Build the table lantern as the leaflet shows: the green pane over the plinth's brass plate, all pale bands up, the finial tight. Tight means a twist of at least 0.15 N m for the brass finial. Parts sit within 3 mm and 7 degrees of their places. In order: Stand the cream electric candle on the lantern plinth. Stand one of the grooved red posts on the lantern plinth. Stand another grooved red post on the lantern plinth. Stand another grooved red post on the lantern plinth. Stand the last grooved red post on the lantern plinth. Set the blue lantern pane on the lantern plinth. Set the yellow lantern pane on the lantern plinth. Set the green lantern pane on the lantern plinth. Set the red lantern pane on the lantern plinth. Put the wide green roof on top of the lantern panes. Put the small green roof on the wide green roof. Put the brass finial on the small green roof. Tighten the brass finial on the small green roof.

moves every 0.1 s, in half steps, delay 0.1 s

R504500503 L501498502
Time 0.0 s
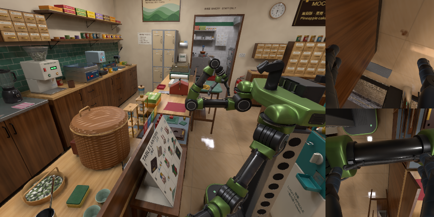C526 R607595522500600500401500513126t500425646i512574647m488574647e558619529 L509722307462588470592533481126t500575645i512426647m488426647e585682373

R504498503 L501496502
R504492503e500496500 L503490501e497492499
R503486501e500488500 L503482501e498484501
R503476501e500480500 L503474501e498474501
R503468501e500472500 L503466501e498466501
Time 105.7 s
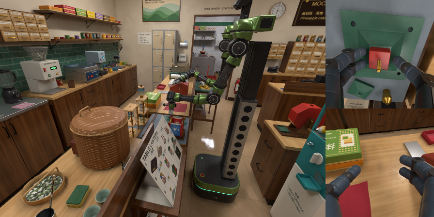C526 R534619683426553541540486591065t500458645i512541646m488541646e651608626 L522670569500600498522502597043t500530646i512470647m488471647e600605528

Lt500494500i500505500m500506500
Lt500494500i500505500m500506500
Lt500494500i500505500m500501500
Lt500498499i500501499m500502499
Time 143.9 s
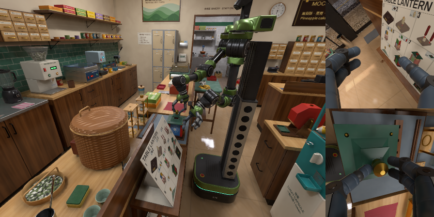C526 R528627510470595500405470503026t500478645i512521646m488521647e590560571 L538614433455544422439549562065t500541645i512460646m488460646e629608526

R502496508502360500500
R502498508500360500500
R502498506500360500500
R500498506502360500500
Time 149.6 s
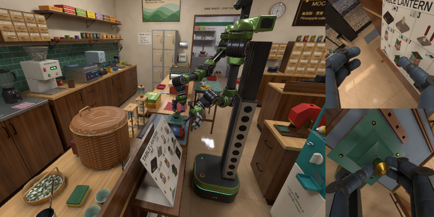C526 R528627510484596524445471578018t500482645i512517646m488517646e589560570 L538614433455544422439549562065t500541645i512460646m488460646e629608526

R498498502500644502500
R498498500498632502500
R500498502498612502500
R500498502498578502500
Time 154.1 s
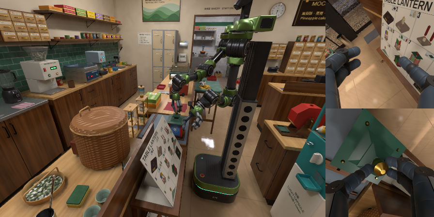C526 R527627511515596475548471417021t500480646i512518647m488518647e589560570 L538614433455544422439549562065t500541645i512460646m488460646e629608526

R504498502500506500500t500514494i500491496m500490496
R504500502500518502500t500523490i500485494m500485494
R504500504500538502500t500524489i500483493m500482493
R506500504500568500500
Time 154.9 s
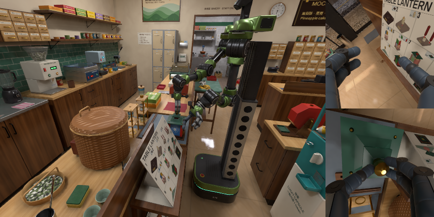C526 R528628511497596472493471404016t500483644i512516646m488516646e589559570 L538614433455543422439549562065t500541645i512460646m488460646e629608526

R510502500500632498500
R508502500500634498500
R508502500498634498500
R506502498498634500500
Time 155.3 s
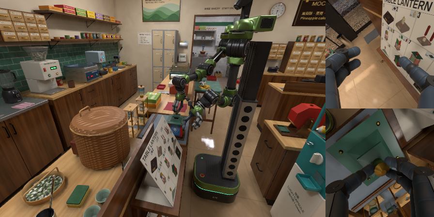C526 R528628510478596481429471435016t500483644i512516646m488516646e589558570 L538614433455544422439549562065t500541645i512460646m488460646e629608526

R506502498498632500500
R504502496500632500500
R504502496498634500500
R502502496498634500500
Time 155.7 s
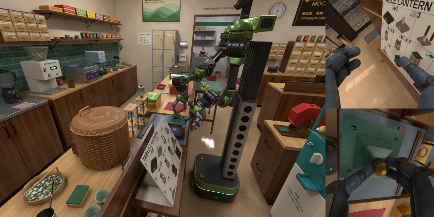C526 R528628510471596501404471501016t500484644i512516646m488516646e589558570 L538614433455544422439549562065t500541645i512460646m488460646e629608526

R502502498498634500500
R500502498498624500500
R500502498498606500500
R500500500498578502500
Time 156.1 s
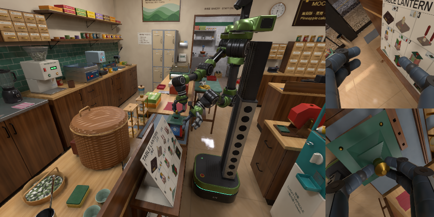C526 R528628510480596521429471564015t500484644i512516646m488516646e589558570 L538614433455544422439549562065t500541645i512460646m488460646e629608526

R500500502498546502500
hold
Rt500519492i500483494m500480492
hold
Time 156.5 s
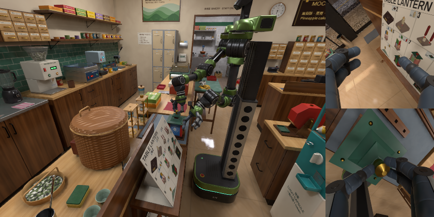C526 R528628509485596525448472581015t500484643i512515645m488517646e589559570 L538614433455544422439549562065t500541645i512460646m488460646e629608526

hold
hold
R502502502500528502500m500479491
R500502502500550502500
R500502502500550500500
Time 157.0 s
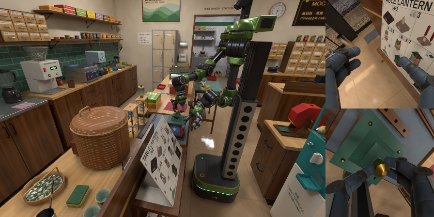C526 R528628509486596525451471582015t500484643i512515645m488517647e589559570 L538614433455544422439549562065t500541645i512460646m488460646e629608526

R502502502
Ri500487495m500477490
R504502504500504502500
hold
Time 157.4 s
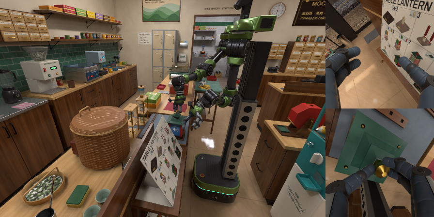C526 R528628509492596527469472591014t500484643i512512645m488519647e589559570 L538614433455544422439549562065t500541645i512460646m488460646e629608526

hold
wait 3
Rt500517494i500490496m500478491
Rt500508497i500495498m500490496
Rt500499500i500501500m500501500
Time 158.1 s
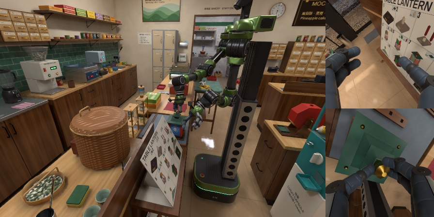C526 R528628509491596527470472591015t500484644i512512645m488519647e589559571 L538614433455544422439549562065t500541645i512460646m488460646e629608526

Rt500498500i500502500m500501500
Rt500497500i500503500m500502500
R504500502t500497500i500504500m500503500
Rt500489501i500514501m500509500
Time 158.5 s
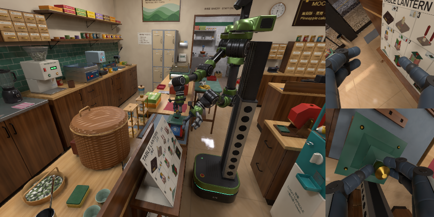C526 R528628510491596527470471591020t500481644i512515645m488522647e589560571 L538614433455544422439549562065t500541645i512460646m488460646e629608526

Rt500487501i500518501m500509499
Rt500490501i500512501
Rt500496501
Ri500501500m500501500
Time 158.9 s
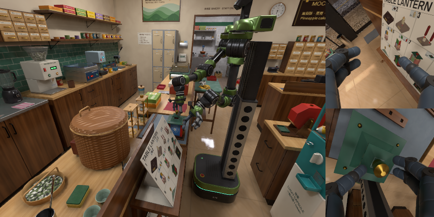C526 R528628509491596527470471591045t500468645i512531646m488530646e589560571 L538614433455544422439549562065t500541645i512460646m488460646e629608526

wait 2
R504496502t500505500i500496500m500495500
R506494502
Rt500505500i500496500m500495500
R508494500t500505500i500496500m500495500
Rt500505500i500496500m500495500
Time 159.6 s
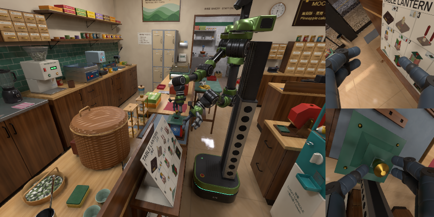C526 R528628509491596527470471591037t500473646i512527646m488526646e589560571 L538614433455544422439549562065t500541645i512460646m488460646e629608526

Rt500505500i500496500m500495500
Rt500505500i500496500m500495500
Rt500505500i500496500m500495500
Rt500505500i500496500m500495500
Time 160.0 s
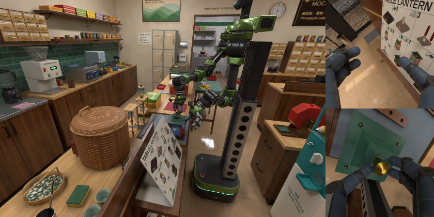C526 R528627509491596527470471591025t500479646i512523646m488520646e590560571 L538614433455544422439549562065t500541645i512460646m488460646e629608526

Rt500503500i500496500m500499500
Rt500500499i500496501m500501500
R502498502500502500500t500506498i500497500m500495499
R502500502500506500500t500515494i500491497m500487496
R502502502500512500500t500519493i500488495m500485495
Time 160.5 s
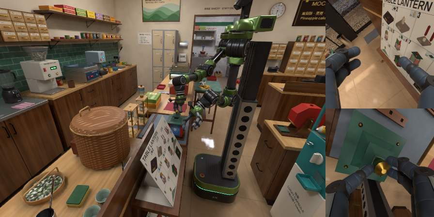C526 R528627509491596527470471591019t500482645i512519647m488518647e590560571 L538614433455544422439549562065t500541645i512460646m488460646e629608526

R502502502500518500500t500517493i500488495
R502504504500520500500i500487495m500486495
R502504504500516500500t500517492i500485494m500485494
Rt500519491i500483493m500483493
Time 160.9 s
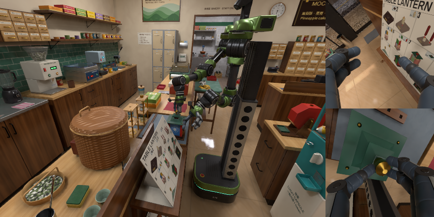C526 R528628509494596528479471593016t500485645i512519646m488517647e589559570 L538614433455543422439549562065t500541645i512460646m488460646e629608526

Rt500521490i500482492m500481492
Rt500521490i500481492m500480492
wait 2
R504502504500512502500
R504502504500522502500
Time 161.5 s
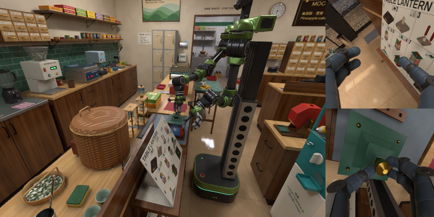C526 R528628509495596528481472594015t500485644i512519646m488517646e589559570 L538614433455544422439549562065t500541645i512460646m488460646e629608526

R504502504500522500500
hold
hold
hold
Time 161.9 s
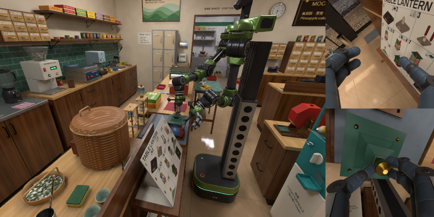C526 R528628509498596528489472595016t500485644i512519646m488517647e589559570 L538614433455544422439549562065t500541645i512460646m488460646e629608526

hold
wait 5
Rt500510496i500490497m500489496
Rt500501500i500499500m500499500
Rt500499500i500501500m500501500
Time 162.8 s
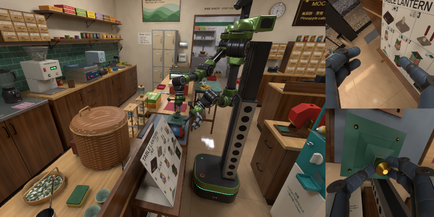C526 R528628509498596528490472595016t500485644i512519646m488517647e589559570 L538614433455544422439549562065t500541645i512460646m488460646e629608526

Rt500498500i500503500m500502500
Rt500497500i500503500m500503500
Rt500491500i500508500m500508500
Rt500485500i500510500m500511499
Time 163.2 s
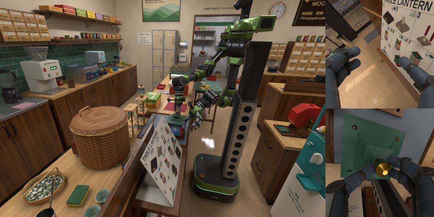C526 R528628509498596528491472595022t500482645i512522646m488520647e589560571 L538614433455544422439549562065t500541645i512460646m488460646e629608526

Rt500489500i500506500
Rt500494501m500505500
hold
R502482502
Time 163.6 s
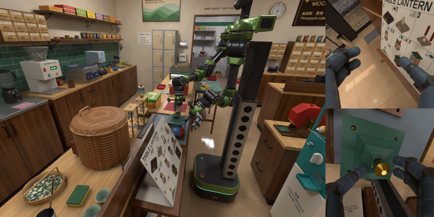C526 R528628509498596528491472595044t500469645i512530646m488530646e589560571 L538614433455544422439549562065t500541645i512460646m488460646e629608526

R502456502
R508434518500500502500
R517426544498500504500
R526430575498500508500
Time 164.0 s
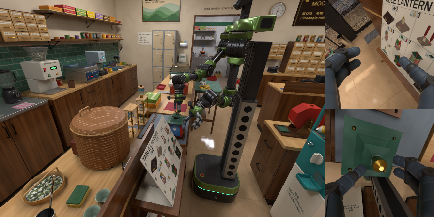C526 R528623509498596528491472595045t500468646i512530646m488531647e590561571 L538614433455544422439549562065t500541645i512460646m488460646e629608526

R535438607498500510500
R543446635498498512500
R548458649498498512500
R548470653498498512500
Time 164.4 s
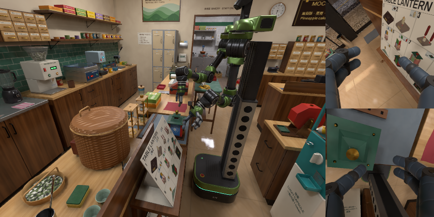C526 R532613524492596526492473596045t500468646i512530646m488531647e597578582 L538614433455544422439549562065t500541645i512460646m488460646e629608526

R545486633498498510500
R535500605500498508500
R522506567500500506500
R513506534 L502498500
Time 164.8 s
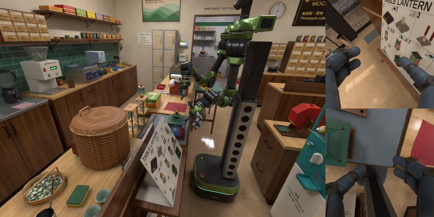C526 R539609546485596523492475597045t500468646i512530646m488531647e606592596 L538614433455543422439549562065t500541645i512460646m488460646e629608526

hold
hold
hold
hold
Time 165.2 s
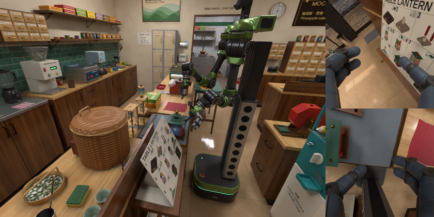C526 R540610550484596524493475597045t500468646i512530646m488531647e609594599 L538614433455544422439549562065t500541645i512460646m488460646e629608526

hold
hold
hold
hold
hold
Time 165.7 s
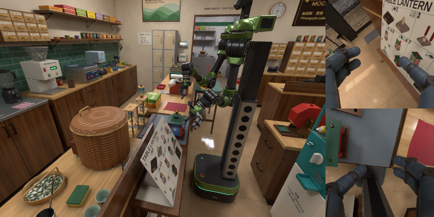C526 R540610550484596524493475597045t500468646i512530646m488531647e608594599 L538614433455543422439549562065t500541645i512460646m488460646e629608526

R502498502
hold
hold
hold
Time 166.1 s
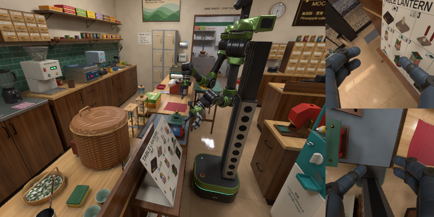C526 R540610550484596524493475597045t500468646i512530646m488531647e608594599 L538614433455544422439549562065t500541645i512460646m488460646e629608526

hold
hold
hold
hold
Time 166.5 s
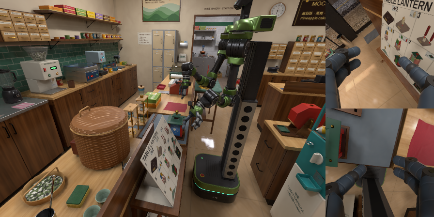C526 R540610550484596524493475597045t500468646i512530646m488531647e608594599 L538614433455544422439549562065t500541645i512460646m488460646e629608526

done
